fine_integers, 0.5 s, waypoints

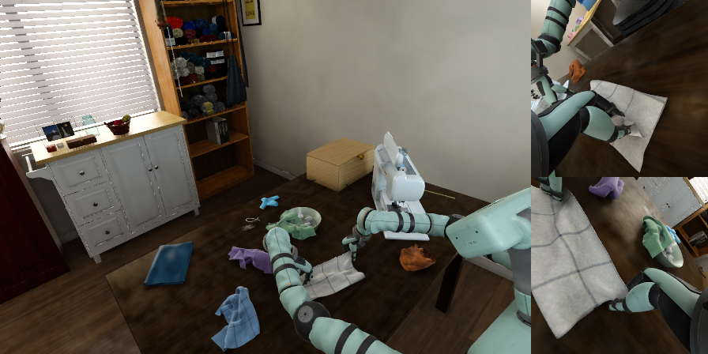R 645 -67 30, -24 -4 -97, 95 18 -25, 0, tips 12 35 106, 15 42 105, 4 37 105. L 670 157 30, 10 7 -99, 55 83 11, 0, tips 12 -33 104, 17 -43 104, 4 -44 103. Base. Camera 84 600 845, 77 -44 -47, -54 -84 -8
64461,-6652,3008,-18968,-22789,2826,0,1245,3517,10558,1477,4166,10512,447,3725,10455,67021,15662,3020,8811,29357,1461,0,1220,-3317,10419,1746,-4346,10409,405,-4370,10284,0,0,0

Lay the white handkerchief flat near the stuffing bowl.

64829,-6912,2122,-18924,-22056,3636,0,1398,5320,9893,1622,2997,10046,430,3336,10223,67862,15654,2232,8425,28839,1758,0,1354,-3612,10337,1703,-4156,10326,407,-4256,10235,10,-5,-4
